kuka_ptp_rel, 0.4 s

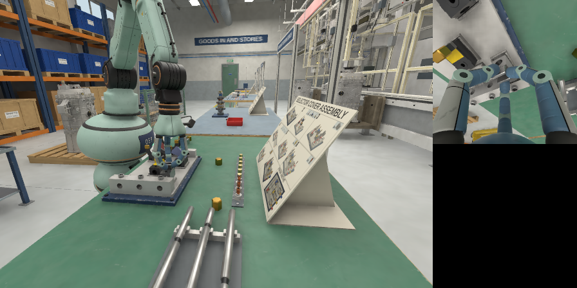R joints 43 36 109 -2 30 18, 323 -345 886, -5 -7 -100, 51 -86 4, 16, tips 0 -18 146, 10 5 143, -16 9 147. Torso joints 305. Base. Camera 543 -886 1120, -14 95 -29, 99 14 -2

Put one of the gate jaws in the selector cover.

PTP_REL {A1 -0.06, A2 0.79, A3 0.19, A4 -0.07, A5 -0.98, A6 0.14}
GRIP(1.0)
SET_thumb({thumb_x -1.0, thumb_y 0.7, thumb_z -0.8})
SET_index({index_x 0.5, index_y 0.9, index_z 0.8})
